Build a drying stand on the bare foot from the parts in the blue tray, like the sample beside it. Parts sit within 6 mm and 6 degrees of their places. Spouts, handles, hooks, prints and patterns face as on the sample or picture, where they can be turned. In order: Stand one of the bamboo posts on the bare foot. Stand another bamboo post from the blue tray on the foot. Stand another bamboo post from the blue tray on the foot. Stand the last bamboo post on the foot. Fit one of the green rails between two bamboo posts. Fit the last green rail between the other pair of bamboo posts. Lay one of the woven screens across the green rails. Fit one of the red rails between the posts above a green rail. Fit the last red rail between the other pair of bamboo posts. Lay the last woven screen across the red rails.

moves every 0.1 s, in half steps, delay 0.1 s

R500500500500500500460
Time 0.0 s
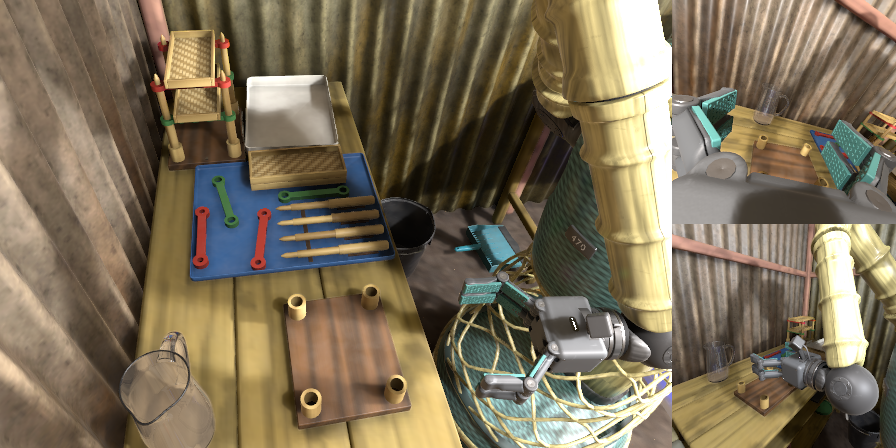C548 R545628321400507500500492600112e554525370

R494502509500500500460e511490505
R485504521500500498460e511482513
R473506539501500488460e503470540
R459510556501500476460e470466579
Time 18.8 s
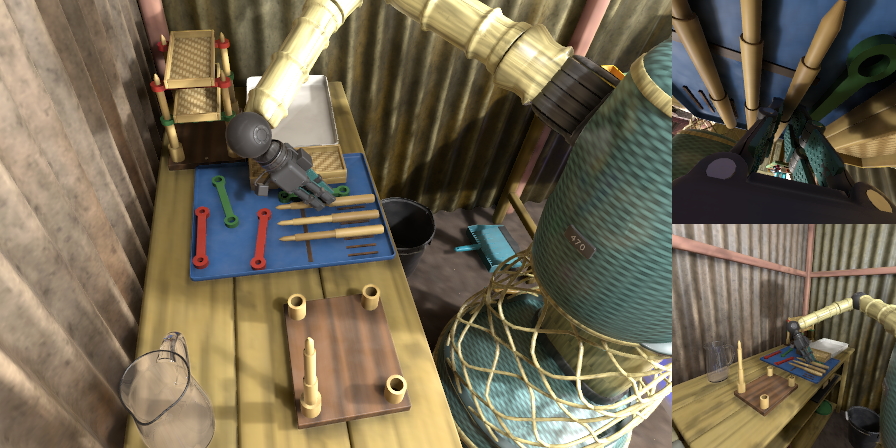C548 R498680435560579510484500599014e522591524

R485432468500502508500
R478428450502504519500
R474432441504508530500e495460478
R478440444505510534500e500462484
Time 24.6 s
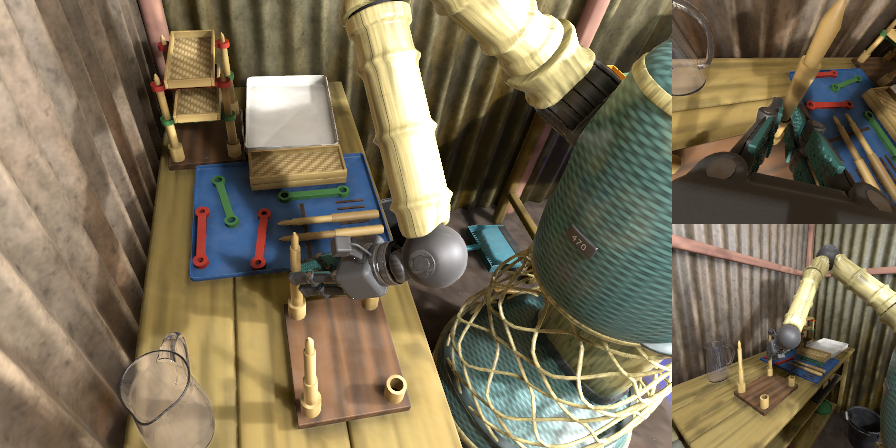C548 R493655362425560526533500594014e512540432

R500500500500500498514
hold
hold
hold
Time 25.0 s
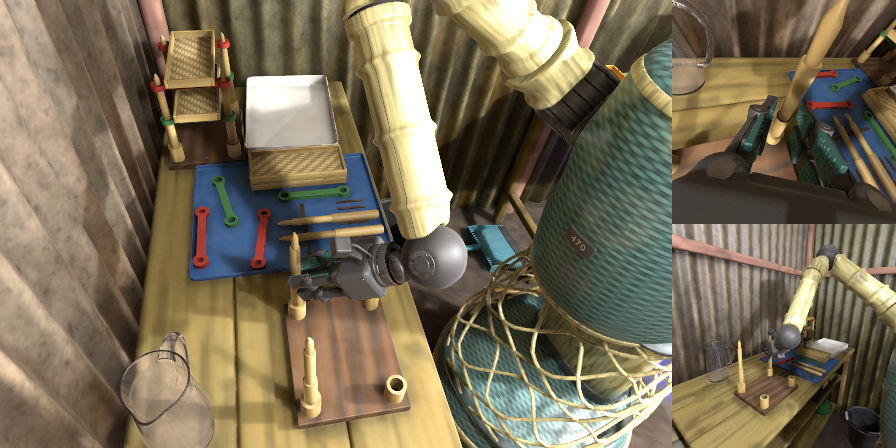C548 R493655362425560527533500594029e512540432

hold
hold
R511490496
R526478494
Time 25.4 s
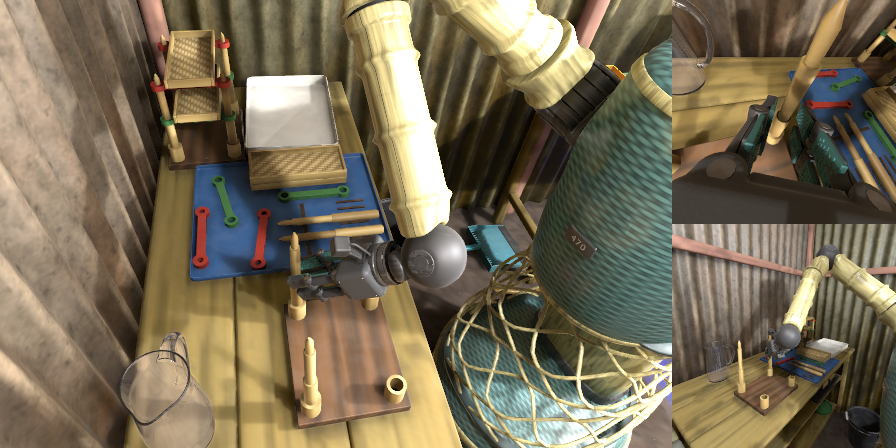C548 R493655362425561527533500594028e512540432

R544464494500498498500
R551460501499498494500
R533476528498496481500e504492573
R509496549497494469500
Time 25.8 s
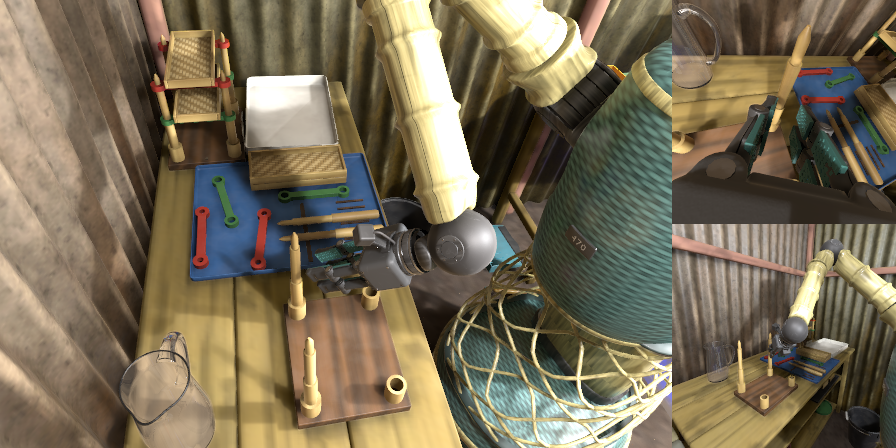C548 R503648362427564525532499595028e516535434

R496510554496492462500
R494510546496490462500
R496508538496490462500
R496508536496492462500
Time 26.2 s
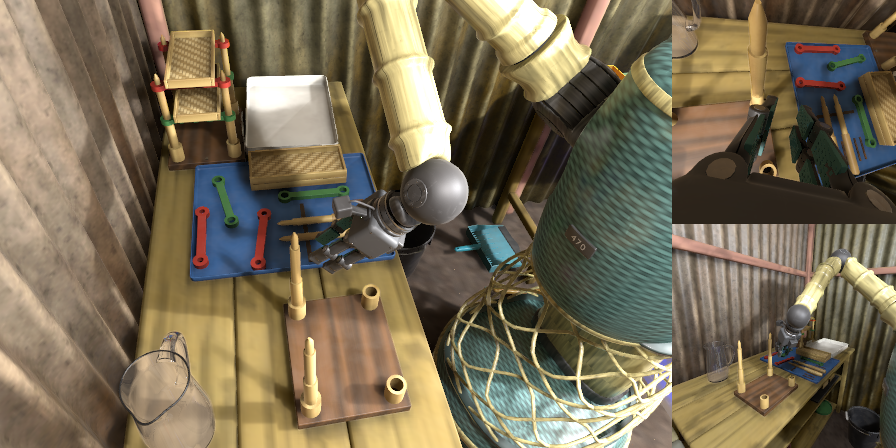C548 R502650372445582519525494597028e514539459

R494510538496492462500
R494510536496492462500
R494510536496492462500
R494512538498490463500
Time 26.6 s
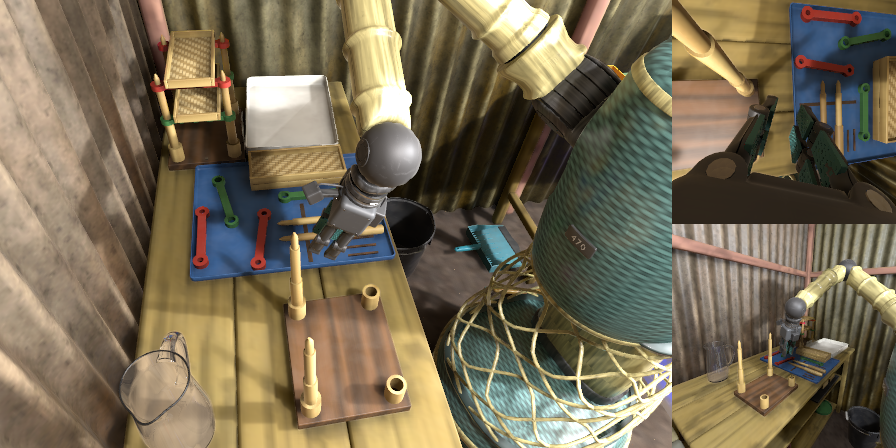C548 R501652380469594514516491598028e514548480

R492512537498490463500
R494510536496492462500e501554560
R494510536496492464500e500554553
R494510538498492465500e498550545
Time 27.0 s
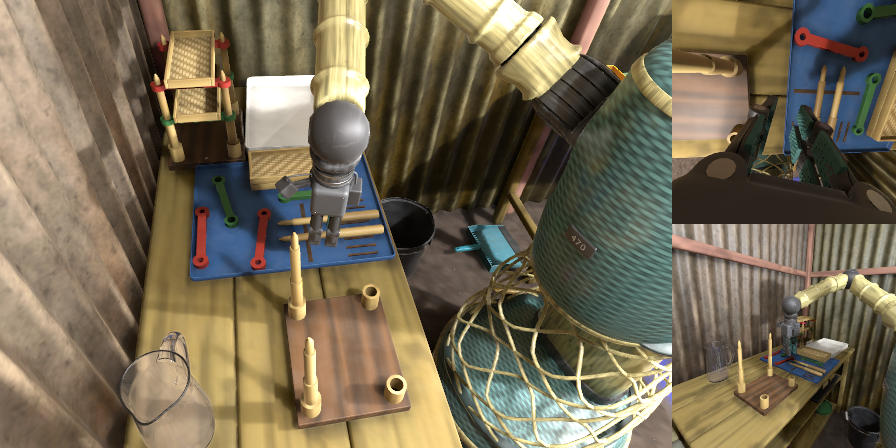C548 R500654388496599510507490599028e515559495

R494510536498490463500e498544536
R496512534496490462500
R496512536496492462500
R494510536498492463500
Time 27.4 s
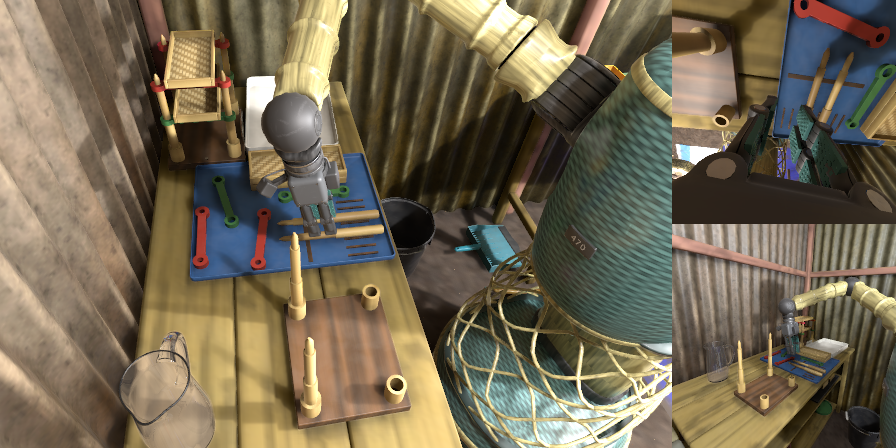C548 R499656396523597508497492600028e514569503

R494512534498490463500
R496514534498490463500
R497518542498492465500
R496524546497492467500
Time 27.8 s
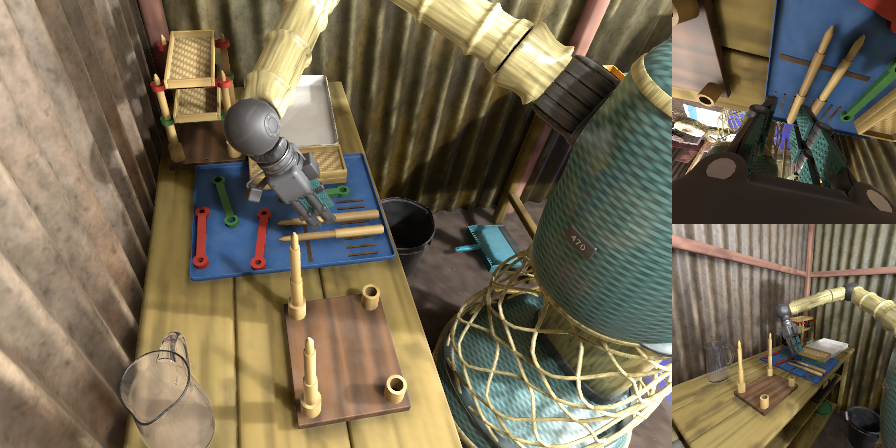C548 R498659403545589509489495599028e513577506

R501540541498494473500
R507552532500496484500
R510544519
R508528508
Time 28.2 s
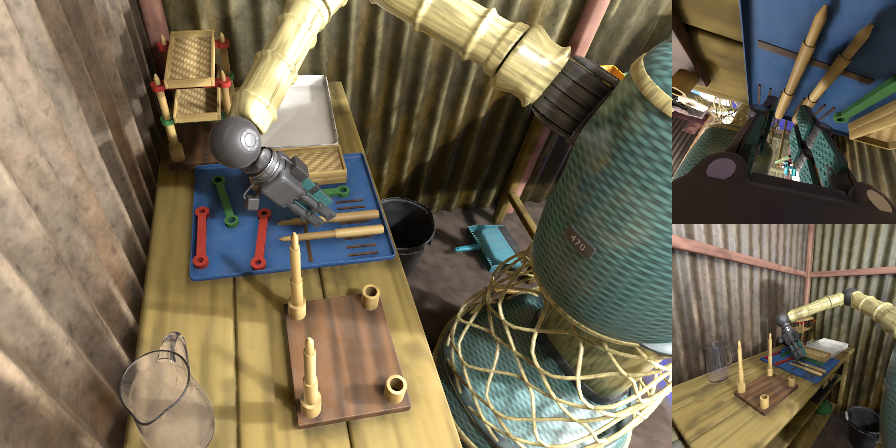C548 R498668413562578510484500599028e512584509

R504514501500500500500e498512502
R502506498
hold
hold
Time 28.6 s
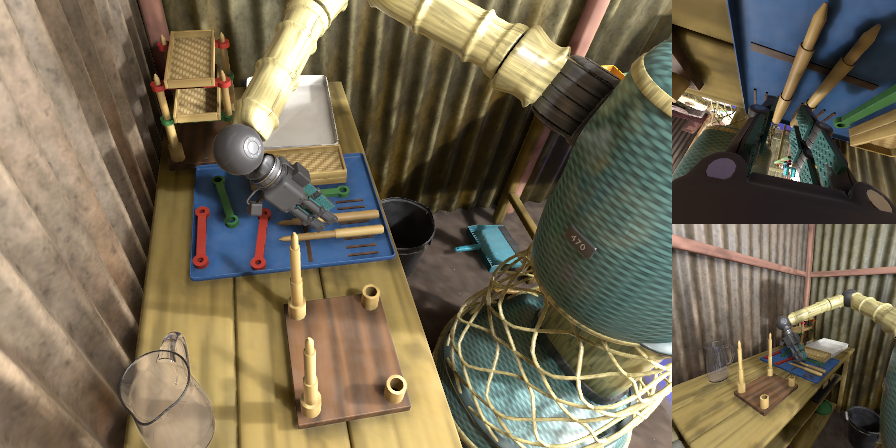C548 R499671413562578510484500599028e512587509

hold
R504512499500500502500
R508528500502500502500
R514540501502500502500
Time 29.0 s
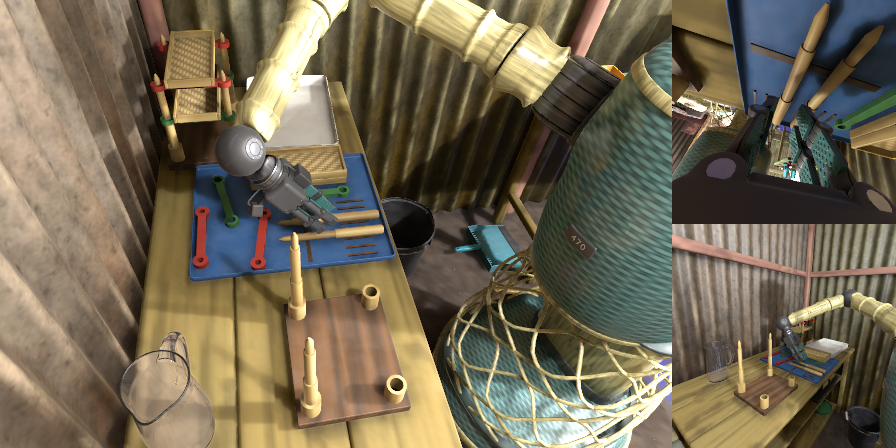C548 R499673413562578510484500599028e512587510

R514542501
R512534501
R506524499
R502512498
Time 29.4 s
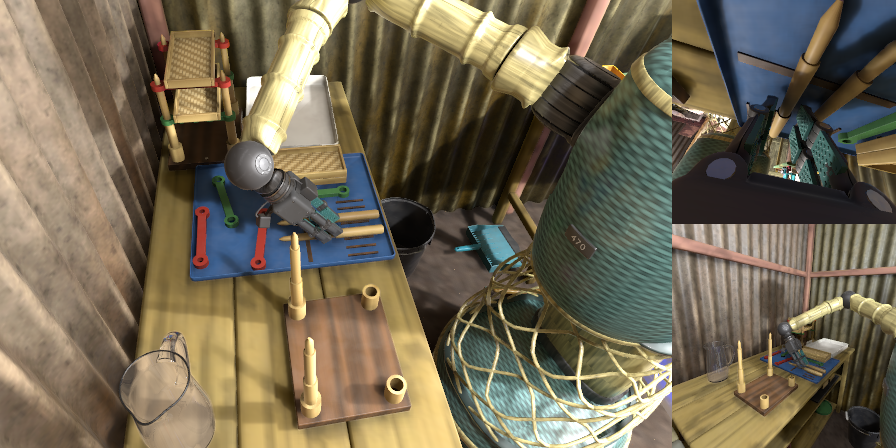C548 R502681413561578510484499599028e511589509

R502504500
hold
R500498500500500500472
R500498498
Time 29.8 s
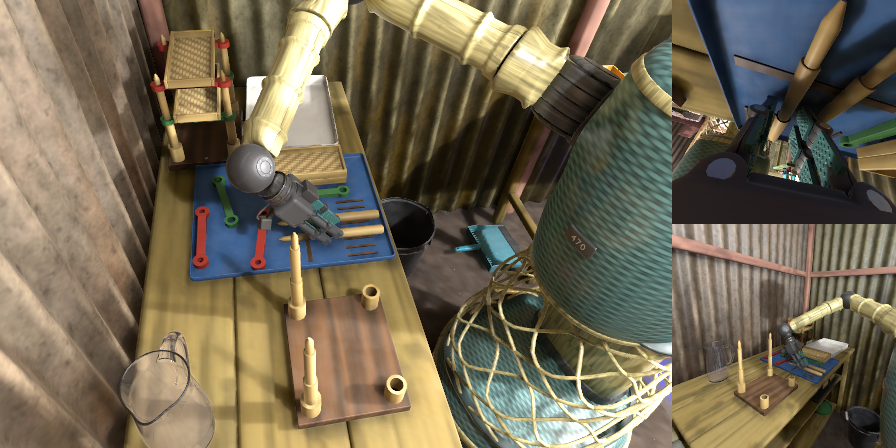C548 R502682413561579510484499599028e511590509

hold
hold
hold
hold
